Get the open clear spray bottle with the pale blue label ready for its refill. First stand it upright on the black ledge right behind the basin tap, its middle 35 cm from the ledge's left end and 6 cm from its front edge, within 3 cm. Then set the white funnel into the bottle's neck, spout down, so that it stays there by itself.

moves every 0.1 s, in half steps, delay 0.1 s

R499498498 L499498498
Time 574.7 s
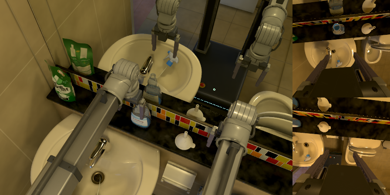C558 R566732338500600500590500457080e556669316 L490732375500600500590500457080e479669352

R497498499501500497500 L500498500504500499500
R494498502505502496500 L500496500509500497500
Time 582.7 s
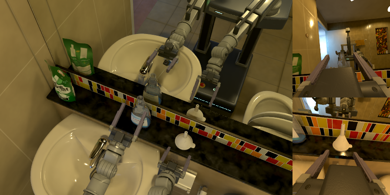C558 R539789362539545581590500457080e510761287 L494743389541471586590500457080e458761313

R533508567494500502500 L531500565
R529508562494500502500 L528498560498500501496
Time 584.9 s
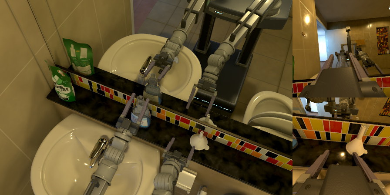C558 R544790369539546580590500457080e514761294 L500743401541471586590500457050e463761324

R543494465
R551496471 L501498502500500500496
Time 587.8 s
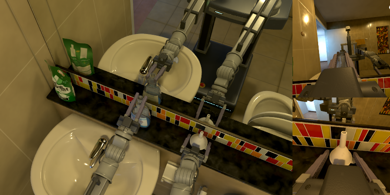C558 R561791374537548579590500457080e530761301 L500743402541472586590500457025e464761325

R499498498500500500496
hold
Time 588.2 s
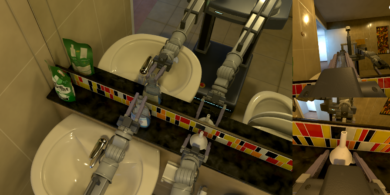C558 R561791374537548579591500457076e530761301 L500743402541472586590500457025e464761325

hold
R499498498500500500496
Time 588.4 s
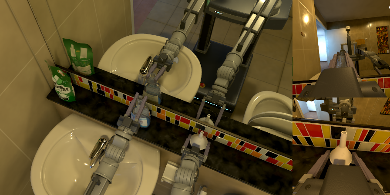C558 R561791374537548579591500457073e530761301 L500743402541472586590500457025e464761325

hold
R500498500500500500496
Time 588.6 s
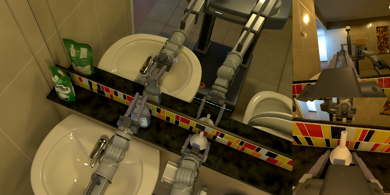C558 R561791374537548579591500457072e530761301 L500743402541472586590500457025e464761325

R499496498 L499496498
R499490496504500499506 L498492494502500499500
R497482492508500497500 L497486491505500496500
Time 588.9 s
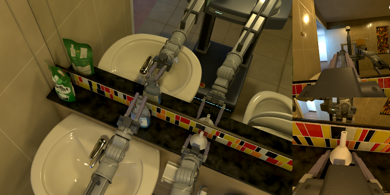C558 R561791374537548579590500457072e530761301 L500743402541472586590500457025e464761325

R495474491511500496500 L496482489507500495500
R494468489512500493500 L496482489508500497500
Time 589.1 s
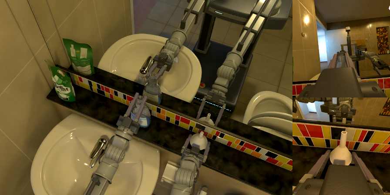C558 R561789374538545581590500457071e529761299 L500742401541470586590500457025e463761324

R494470489512500493500
R497474491511500494500 L499492496
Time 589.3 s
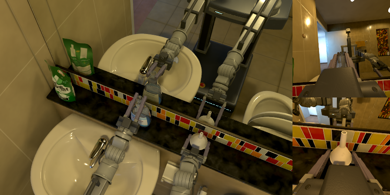C558 R560786373539541583590500457071e528761297 L499740400541467585590500457025e463761324

R498484494 L499496498
hold
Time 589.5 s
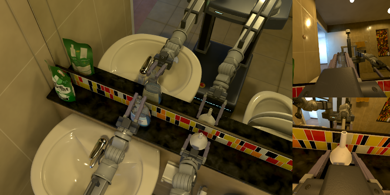C558 R560784372539537584591500457071e527761295 L499740400541467585590500457025e463761324

hold
hold
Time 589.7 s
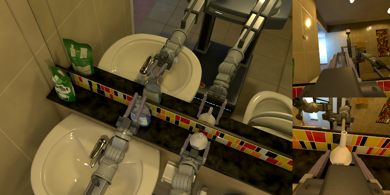C558 R560784372540537584591500457071e527761295 L499740400541467585590500457025e463761324

L488496502
L473496508
R500494494500500496500 L453496517
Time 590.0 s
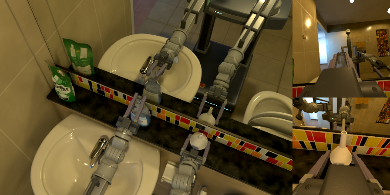C558 R560784372540537584591500457071e527761295 L498740400541467585590500457025e461761325

R498488490500500489500 L438496523
R494480483499500481500 L425496528
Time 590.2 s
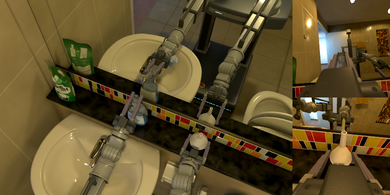C558 R560784371540536584591498458071e527761295 L493740402541467585590501457025e457761327

R492472479498500471500 L419498530
R490464474498500460500 L420500532
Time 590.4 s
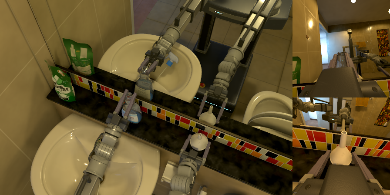C558 R559782370543534584590491458071e524761293 L485740405541467585590501457025e450761329

R490456472495498453500 L428500529498498501500
R490450472494498443500 L445504525496498501500
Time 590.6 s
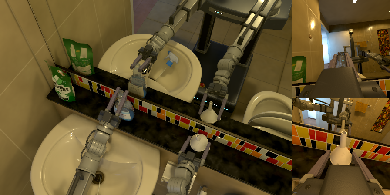C558 R558778367547528584588478458071e521761290 L478740409541467585590501457025e444761332

R491442476491498435500 L464506518
R490436484488498428500 L483506511496500501500
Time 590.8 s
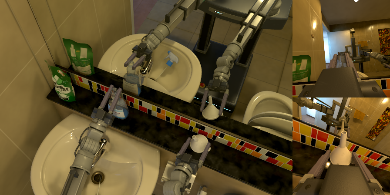C558 R557774365551521583582460460071e518761288 L473741411541468586590501457025e441761333

R485430493485498420500 L496508506496500501525
R475426503484498416500 L501506504496500501500
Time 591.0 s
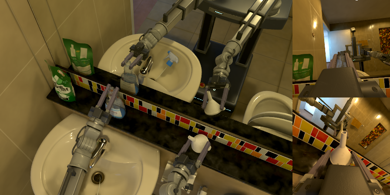C558 R556768363554511583570439463071e515761287 L471742412541470586590500457025e440761334

R466422512482500411500 L503504501496500501500
R452420520481504409500
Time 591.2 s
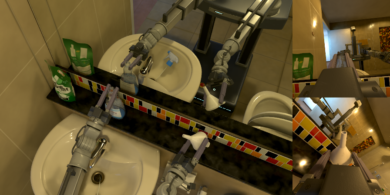C558 R553761364555500583549419468071e512761288 L472743412541471586590500457034e440761334

R441418526481510407500
R430418530482516406500 L499498498
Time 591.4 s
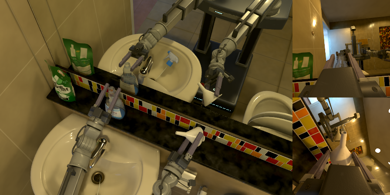C558 R548754366555489583521406473071e508761291 L472743413541472587590500457050e440761334

R423418533482520406500
R411420537481526407500 L494498489
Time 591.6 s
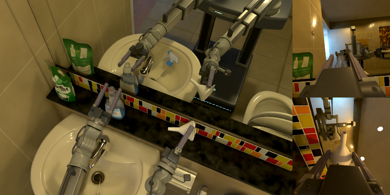C558 R541746370554477581489403479071e503761295 L472743412541472587590500457050e440761334

R408424538481530409500 L488498474
R404428542483534414500 L479496454
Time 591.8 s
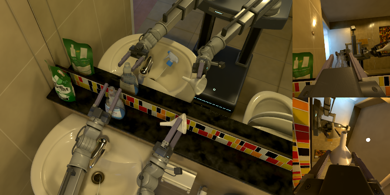C558 R532739373552465578458410488071e496761301 L471743411541472587590500457050e439761332

R400434541485536418500 L472496440
R397438544484540423500 L455496431
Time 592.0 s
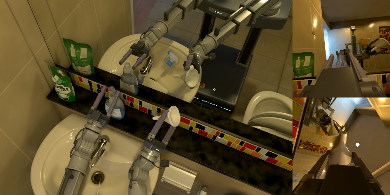C558 R523733378550455574433426500071e489761308 L469743407541472587590500457050e437761326

R397444544486540428500 L441496432
R398452546489538436500 L422496444
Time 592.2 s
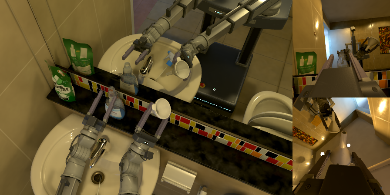C558 R513727382547446570417446513071e482761315 L464743400541472587590500457050e432761320

R398458546489534442500 L406496458
R402466547490530450500 L399498482
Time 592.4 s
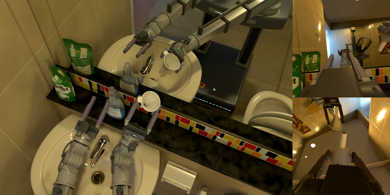C558 R502723387543439566410465526071e475761322 L456743395541472587590500457050e424761315

R406472545490526457500 L399498503
R412480543492520467500 L402496523
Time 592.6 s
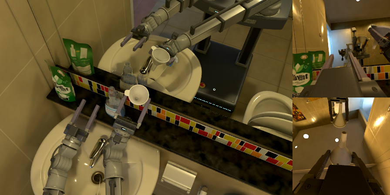C558 R493720392539434564409481537071e469761328 L446743393541472587590500457050e416761315

R419486541493516475500 L409496536
R429492539494508483500 L420496536
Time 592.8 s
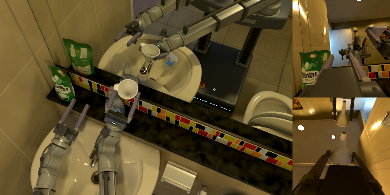C558 R484718396536432564410492543071e463761332 L436743396541472587590500457050e408761318

R437494536496502489500 L429496533
R446496528498498494500 L447496524
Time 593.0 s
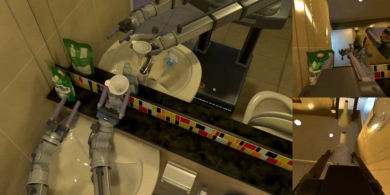C558 R477718400534431564411498546071e459761336 L428743400541472587590500457050e402761322

R457498522499496498500 L465496515
R471498515500494500500 L483496506
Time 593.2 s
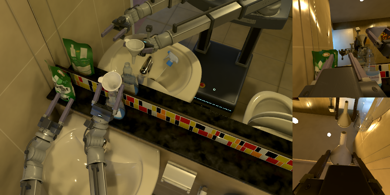C558 R471718403533431565411500545071e455761338 L423743403541472587590500457050e399761324

R482498509
R492498503 L502496499
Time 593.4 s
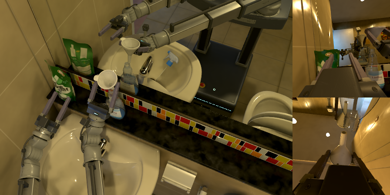C558 R469718405531431565410500543071e454761339 L421743403541472587590500457050e398761324

hold
hold
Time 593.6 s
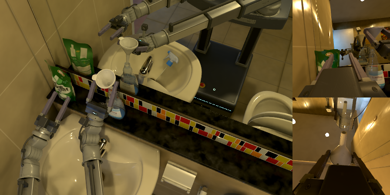C558 R468718405531431565410500543071e453761339 L421743403541472587590500457050e398761324

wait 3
R506496498
hold
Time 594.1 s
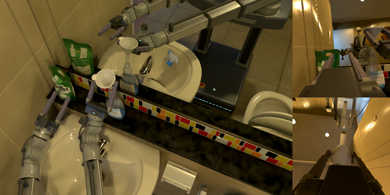C558 R468718405531431565410500543071e453761339 L421743403541472587590500457050e398761324

hold
hold
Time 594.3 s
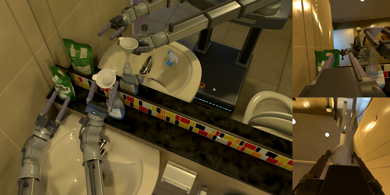C558 R468718405531431565410500543071e454761339 L421743403541472587590500457050e398761324

R499498498
R500498500
R501502502496500501500
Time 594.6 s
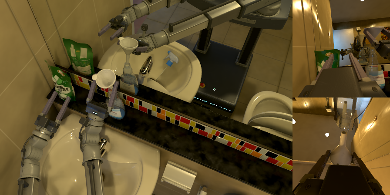C558 R468718405531431565410500543071e453761339 L421743403541472587590500457050e398761324

R504508505494500502500
R505518509489500506500
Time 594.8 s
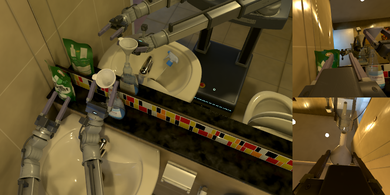C558 R468719406532433567410500543071e453761339 L421743403541472587590500457050e398761324

R508526510484500508500
R509534514480500509500
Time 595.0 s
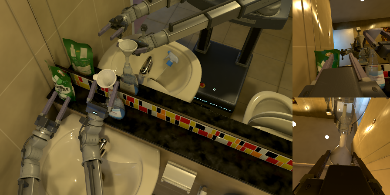C558 R468721407533435569410500543071e453761339 L421743403541472587590500457050e398761324

R509536514480500509500
R509536512480500509500
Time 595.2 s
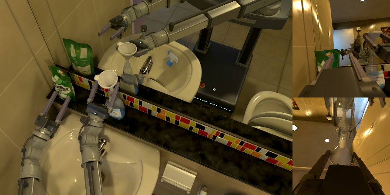C558 R469725409535443574410500543071e453761338 L421743403541472587590500457050e398761324

R507534508482500509500
R504528505486500507500
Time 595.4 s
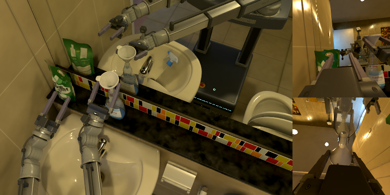C558 R470729410537448577410500543071e452761337 L421743403541472587590500457050e398761324

R503518503489500506500
R503508501
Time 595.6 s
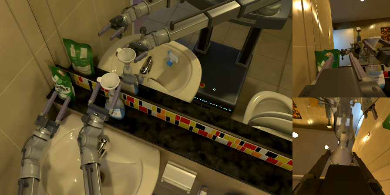C558 R470731410538452579410500543071e452761336 L421743403541472587590500457050e398761324

hold
R501498497
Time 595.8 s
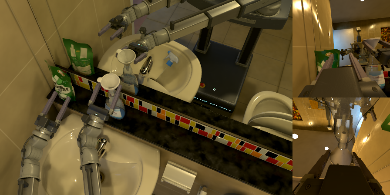C558 R470732411538453580410500543071e452761336 L421743403541472587590500457050e398761324

hold
hold
hold
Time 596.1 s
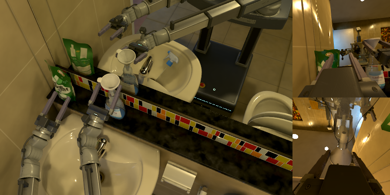C558 R470732410538453580410500543071e452761336 L421743403541472587590500457050e398761324

hold
R501496497
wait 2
R501496497500500500510
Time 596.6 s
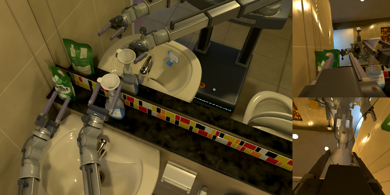C558 R470731410538453580410500543071e452761336 L421743403541472587590500457050e398761324

hold
hold
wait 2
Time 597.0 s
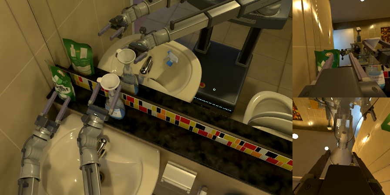C558 R470731410538453580410500543078e452761336 L421743403541472587590500457050e398761324

hold
R500498494
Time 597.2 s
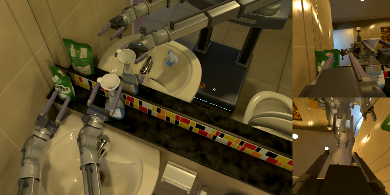C558 R470731410538453580410500543080e452761336 L421743403541472587590500457050e398761324

R494500485
R487500471498500501500
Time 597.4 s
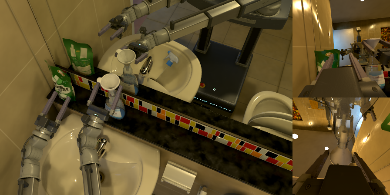C558 R470732409538453580410500543080e451761335 L421743403541472587590500457050e398761324

R482502456498500501500
R477504443496500501500
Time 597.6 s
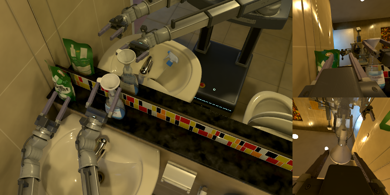C558 R468732406538454580410500543080e450761331 L421743403541472587590500457050e398761324

R474506435496500501500
R471506434497500503500
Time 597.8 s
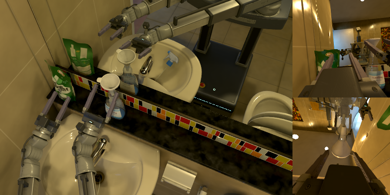C558 R465733399538455581410500543080e447761324 L421743403541472587590500457050e398761324

R473506438497500503500
R479504448
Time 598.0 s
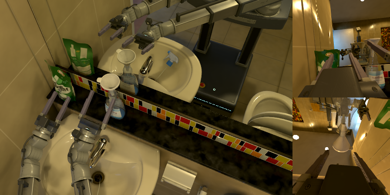C558 R462734393539456581410500543080e445761318 L421743403541472587590500457050e398761324

R484502461498500501500
R491500476
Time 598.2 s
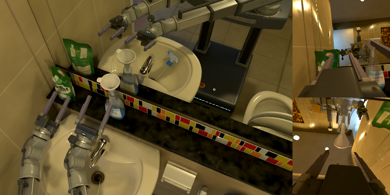C558 R460734390539457582410500543080e444761316 L421743403541472587590500457050e398761324

hold
hold
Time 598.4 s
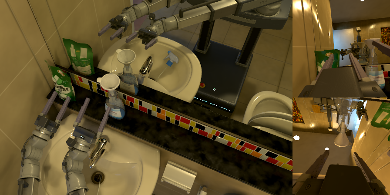C558 R459734388539458582410500543080e443761313 L421743403541472587590500457050e398761324

R502498499500500500500
hold
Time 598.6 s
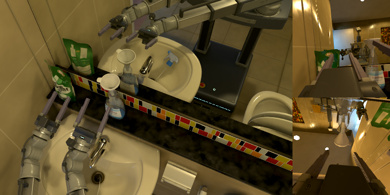C558 R459734388539458582410500543080e443761313 L421743403541472587590500457050e398761324

hold
hold
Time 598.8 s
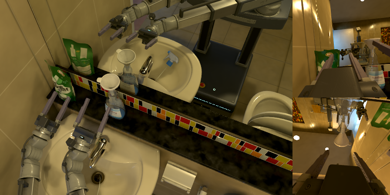C558 R459734388539458582410500543080e443761313 L421743403541472587590500457050e398761324

hold
hold
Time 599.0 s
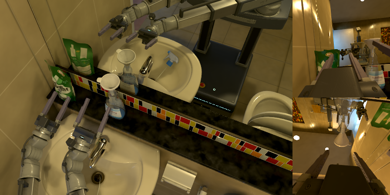C558 R459734388539458582410500543080e443761313 L421743403541472587590500457050e398761324

hold
hold
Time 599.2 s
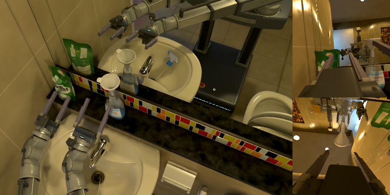C558 R459734388539458582410500543080e443761313 L421743403541472587590500457050e398761324

done
